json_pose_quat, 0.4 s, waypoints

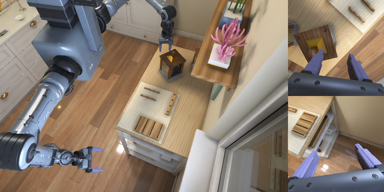R 212 -456 1062, 58 24 -77, 37 -93 -1, 94. L 422 397 1133, 1 1 -100, -95 -30 -1, 60. Base. Camera 507 -608 2045, -13 52 -84, 97 23 -2
{"right": {"position": [0.212, -0.456, 1.062], "rotation": [0.068, -0.925, -0.177, -0.328], "gripper": 0.094}, "left": {"position": [0.422, 0.397, 1.133], "rotation": [0.004, -0.806, 0.592, -0.001], "gripper": 0.060}, "base": [0.000, 0.000, 0.000]}

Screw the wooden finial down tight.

{"left": {"position": [0.412, 0.386, 1.139], "rotation": [0.000, -0.813, 0.582, -0.001]}}
